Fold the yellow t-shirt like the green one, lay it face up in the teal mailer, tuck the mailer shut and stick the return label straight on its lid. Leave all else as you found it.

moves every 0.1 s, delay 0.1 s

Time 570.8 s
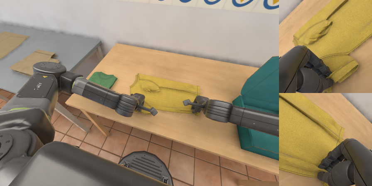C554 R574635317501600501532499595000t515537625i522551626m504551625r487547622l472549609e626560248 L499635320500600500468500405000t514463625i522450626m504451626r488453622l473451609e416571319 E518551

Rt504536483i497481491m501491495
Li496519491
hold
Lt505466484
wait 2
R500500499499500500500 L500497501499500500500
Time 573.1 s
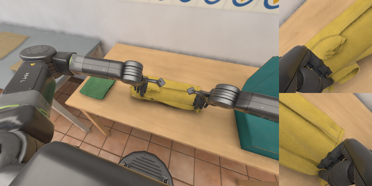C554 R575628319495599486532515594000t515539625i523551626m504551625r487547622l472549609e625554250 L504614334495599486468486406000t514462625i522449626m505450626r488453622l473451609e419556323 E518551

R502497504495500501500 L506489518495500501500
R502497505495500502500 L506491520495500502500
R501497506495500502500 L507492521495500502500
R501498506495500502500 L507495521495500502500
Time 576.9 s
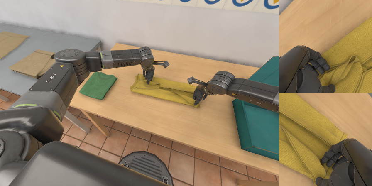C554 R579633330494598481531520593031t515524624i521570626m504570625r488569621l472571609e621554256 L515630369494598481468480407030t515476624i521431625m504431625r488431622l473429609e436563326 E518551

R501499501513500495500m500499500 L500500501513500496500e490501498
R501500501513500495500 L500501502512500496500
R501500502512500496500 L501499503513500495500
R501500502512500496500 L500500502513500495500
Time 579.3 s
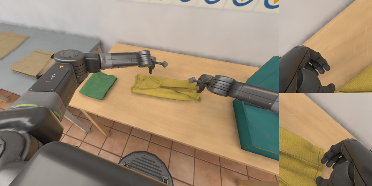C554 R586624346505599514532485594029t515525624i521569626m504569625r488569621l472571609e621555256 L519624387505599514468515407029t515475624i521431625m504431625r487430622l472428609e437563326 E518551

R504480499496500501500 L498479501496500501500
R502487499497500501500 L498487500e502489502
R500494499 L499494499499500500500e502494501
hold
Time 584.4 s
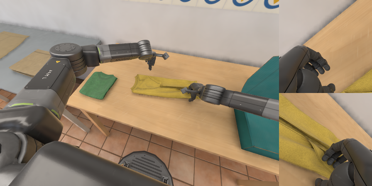C554 R574634339502600507520492598053t515516625i521584624m504582625r487579622l472579610e620558258 L519617388503600508468509406029t515475624i521431625m504431625r487430622l472428609e437558327 E518551

R501498503499500500500i499515498m500517498r500509500
R500498503499500501500i500501501l500502499
R500499503i500490503m500493502
R500500503499500500500i500488503m500488503
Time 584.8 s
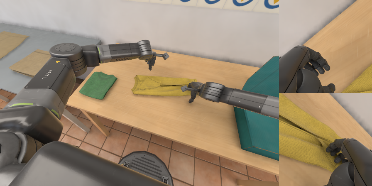C554 R575634340501600505520495598082t515505625i521600623m504603623r487589622l473589609e619558259 L519617387503600508468509406029t515475624i521431625m504431625r487430622l472428609e437558327 E518551

R500501503i500492502m500489502
R500501503i500495501m500493501
R501501502m500495501
R501500502499500500500m500496501
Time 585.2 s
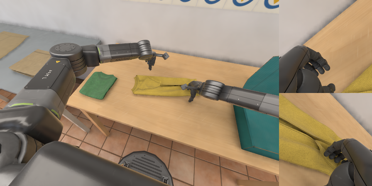C554 R575634342501600505520495598071t515504625i521589625m504591625r487589622l473588610e618558260 L519617387503600508468509406029t515475624i521431625m504431625r487430622l472428609e437558327 E518551

R500501502m500497500
R500501502
R501501502m500499500
R501500502499500501500i501501500
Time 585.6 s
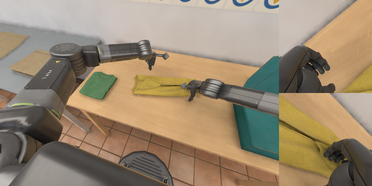C554 R575634344501600504520495598068t515504625i521587626m504587625r487589622l473588610e618558261 L519617388503600508468509406029t515475624i521431625m504431625r487430622l472428609e437558327 E518551

R501500503i501502500m500501501
R500501503499500500500
R500501502i500502500m500502501
R500500500m500503500
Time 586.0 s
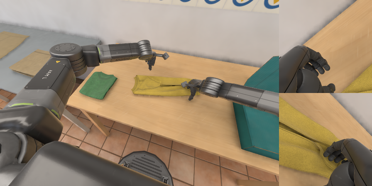C554 R576634345501600504520496598068t515504625i522589626m504587625r487589622l473588610e617558262 L519617388503600508468509406029t515475624i521431625m504431625r487430622l472428609e437558327 E518551

hold
Rm500502500
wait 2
Ri499501500m500501500
R500495499500499500500
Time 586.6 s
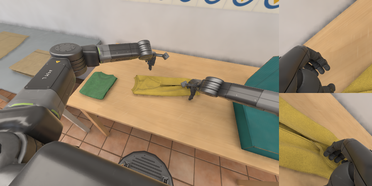C554 R576634345501600503520497598070t515504625i521590626m504589625r487590622l473588610e617557262 L519617387503600508468509406029t515475624i521431625m504431625r487430622l472428609e437558327 E518551

R501487498502497500500
R502480498503496500500
R502478498504496500500i500499500
R502482498503497500500m500499500
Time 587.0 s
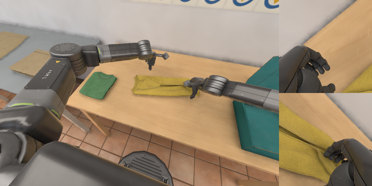C554 R576629345501600506516494599071t515504625i521590626m504590625r487590622l473588610e619555260 L518617387503600508468509406029t515475624i521431625m504431625r487430622l472428609e437558327 E518551

hold
hold
hold
R500499500500502500500t500502500i500498500m500497500r500497500l499500500
R502499501499504500500t500508500i500492500m500492500r500492500l500495500
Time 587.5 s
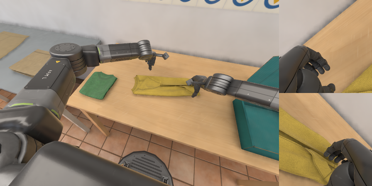C554 R577626345501600508514492599070t515505625i521589626m504589625r487590622l473588610e620554258 L518617387503600508468509406029t515475624i521431625m504431625r487430622l472428609e437558327 E518551

R503499502498506500500t500511500i501489500m500488500r500488500l500492499
R503499503498508500500t500511500i501489500m500488500r500488500
R503499503498509501500t500510500i500488500m500488500r500488500l499497498
R503500503498509501500t500510500i500488500m500488500r500488500l499494499
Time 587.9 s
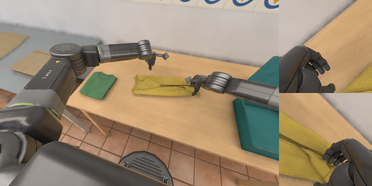C554 R578626346501600505524494597045t515516625i521577626m504575626r487576622l473578609e618554260 L518617387503600508468509406029t515475624i521431625m504431625r487430622l472428609e437558327 E518551

R503500503498509500500t500510500i500492500m500494500r500495500l500488500
R503501502498510500500t500506500i500494500m500495500r500495500l500493500
R503501502498511501500t500504500l500495500
R503502502498511501500t500503499i500497499m500498499
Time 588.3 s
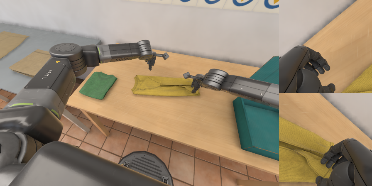C554 R580627347501600502537498593024t515526625i521566626m504566626r487567622l472569609e616554263 L519617387503600508468509406029t515475624i521431625m504431625r487430622l472428609e437558327 E518551

R502502502498510501500t500509498i500495499m500497499
R501502501497511501500t499502500i499500500m500499500
R501502500497511501500i500501500
R501502500498510500500m500501500
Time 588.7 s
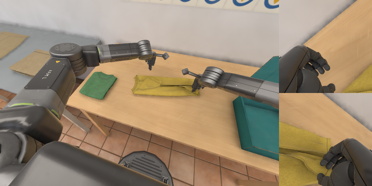C554 R580628348499600498552502586017t515531624i521563625m504563625r487565622l472567609e613555266 L518617387503600508468509406029t515475624i521431625m504431625r487430622l472428609e437558327 E518551

R500503500499507500500t500499500
R500503500499504500500
R500504499500502500500
R500504499500502500500
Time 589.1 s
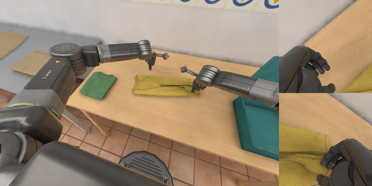C554 R581630348498600497559504581019t515530624i521564625m504564625r487565622l472567609e612557268 L519617387503600508468509406029t515475624i521431625m504431625r487430622l472428609e437558327 E518551

R500504499
R500503499500501500500
hold
hold
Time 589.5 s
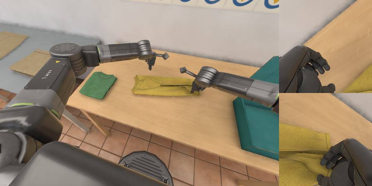C554 R581632348498600497561504579019t515530624i521564625m504564625r487565622l472567609e611557268 L518617387503600508468509406029t515475624i521431625m504431625r487430622l472428609e437558327 E518551

hold
hold
R499500499501500500500
R500501499501501499500
R500502498502501499500
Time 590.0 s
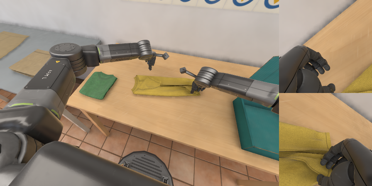C554 R581632348498600498561503579019t515530624i521564625m504564625r487565622l472567609e611558268 L518617387503600508468509406029t515475624i521431625m504431625r487430622l472428609e437558327 E518551

R500502499502500499500
R500503498502500499500
R500502499
hold
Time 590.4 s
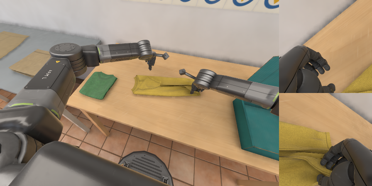C554 R581633348500600500561500579019t515530624i521564625m504564625r487565622l472567609e611559268 L518617387503600508468509406029t515475624i521431625m504431625r487430622l472428609e437558327 E518551

hold
Ri500501501
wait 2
R500499500t500501500i500497500m500499500r500498500l500498500
R501499501t500504500i500493499m500496500r500494500l500495500
R501499501l500495500
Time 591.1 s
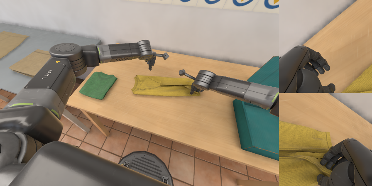C554 R581633348500600500561500579018t515530624i521563626m504563625r487564622l472566609e611559268 L519617387503600508468509406029t515475624i521431625m504431625r487430622l472428609e437558327 E518551

R501499501t500504500i500494500m500496500r500494500l500495500
R501499501t500504500i500496500m500496500r500494500l500495500
R502499501t500504500i500495500m500496500r500494500l500495500
R501499501t500504500i500494500m500496500r500494500l500495500
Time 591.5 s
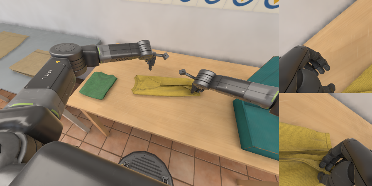C554 R582633349500600500561500579006t515536624i521556625m504558625r487555622l472559609e611559268 L519617387503600508468509406029t515475624i521431625m504431625r487430622l472428609e437558327 E518551

R501499501t500504500m500496500r500494500l501495500
Rt500505500i500494499m500496500r500494499l501495500
R500499500t500505500i500494498m500496500l500495500
Rt500507499m500495500l500495500
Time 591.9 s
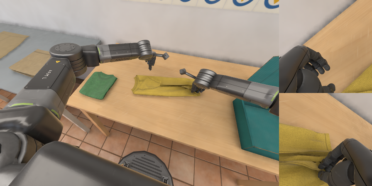C554 R582633349500600500561500579000t515538625i522552626m504553625r487548622l473553609e611559268 L519617387503600508468509406029t515475624i521431625m504431625r487430622l472428609e437558327 E518551

Rt500503499i499497499m500495500l500497500
Rt501504499m500499500
Rt502516495i499491497m500497498
Rt504528489i498485494m501494496
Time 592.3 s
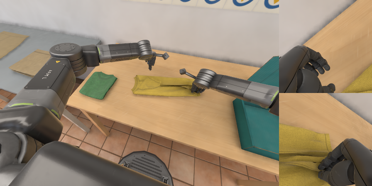C554 R582633350500600500561500579000t514538625i521551626m504550626r487547621l472549609e611559268 L518617387503600508468509406029t515475624i521431625m504431625r487430622l472428609e437558327 E518551

Rt505535483i498481491m501492495
Rm501491495
hold
hold
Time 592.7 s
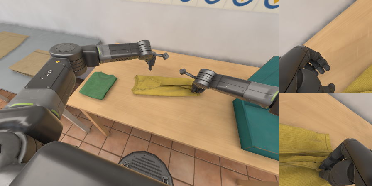C554 R582633350500600500561500579000t514540625i520552626m504551625r487547621l472549609e611559268 L518617387503600508468509406029t515475624i521431625m504431625r487430622l472428609e437558327 E518551

Ri499480491
hold
R500498499500499500500
R500495499500498500500
R500493499500496500500
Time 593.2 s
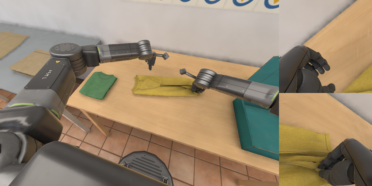C554 R582633350500600500560500580000t514541625i522551626m504551625r487547621l472549609e611558268 L519617387503600508468509406029t515475624i521431625m504431625r487430622l472428609e437558327 E518551

R500491499500495500500
R500490498500494500500
R500489497501494500500
R500489497501493500500
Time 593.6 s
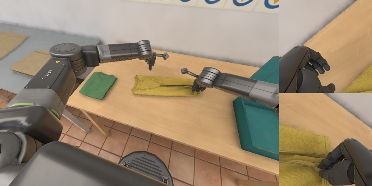C554 R582629349500600500554500584000t514541625i522551626m504551625r487547621l472549609e613556266 L519617387503600508468509406029t515475624i521431625m504431625r487430622l472428609e437558327 E518551

R500489497500493500500
R499489497500492500500
R499490495500492500500
R499489494500492500500
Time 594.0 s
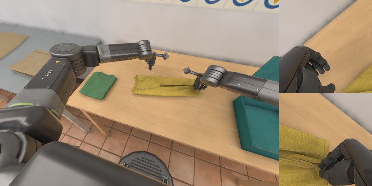C554 R582625348500600500544500590000t514541625i522551626m504551625r487547621l472549609e616554263 L518617387503600508468509406029t515475624i521431625m504431625r487430622l472428609e437558327 E518551

R499489492500492500500
R498490490500492500500
R498491488500492500500
R498492487500492500500
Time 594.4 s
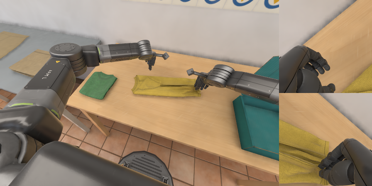C554 R581622344500600500533500594000t514541625i522551626m504551625r487547621l472549609e619551259 L518617387503600508468509406029t515475624i521431625m504431625r487430622l472428609e437558327 E518551

R498493487500492500500
R498495487500493500500
R497497487500493500500
R498498487500494500500e505495492
